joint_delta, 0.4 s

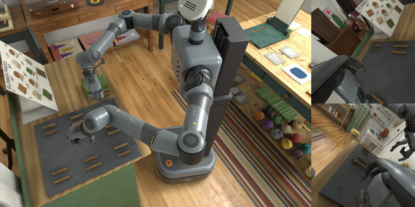R joints 70 51 -66 98 114 -60 -52, 537 -13 84, 0 7 -100, -22 97 6, 13, tips 17 26 107, 26 67 109, 6 43 75, -13 40 66. L joints 50 87 -51 117 71 -54 36, 598 281 152, -1 0 -100, -97 25 1, 37, tips 17 -10 123, 27 -82 125, 6 -44 75, -13 -41 67. Torso joints 648. Base. Camera 364 831 1046, -10 -62 -78, -99 15 0

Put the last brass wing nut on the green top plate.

R535352483472494458458501t500499500i500500500m500500500r500500500 L499500500500499501500499t500499501i500500500m500500500r500500500 B500500500
